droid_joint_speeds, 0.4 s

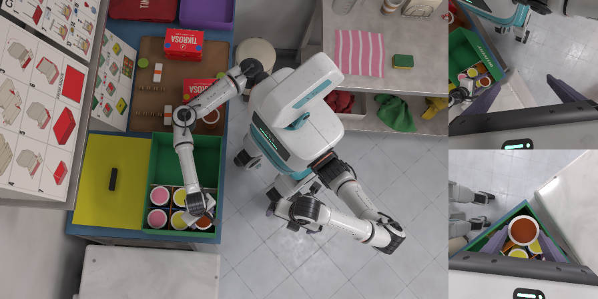R joints 94 1 -91 67 -83 86 -29, 499 62 193, -1 9 -100, 100 8 0, 78. L joints 161 52 -114 102 -41 115 -98, 298 273 494, 0 0 -100, -50 87 0, 128. Torso joints 396. Base. Camera 594 260 1836, -19 -22 -96, -80 60 3

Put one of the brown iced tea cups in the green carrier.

[-0.21, -0.01, -0.13, 0.00, -0.14, -0.21, 0.00, 0.44, 0.00, 0.00, 0.00, 0.00, 0.00, 0.00, 0.00, 0.00, 0.000, 0.000, 0.000, 0.000]
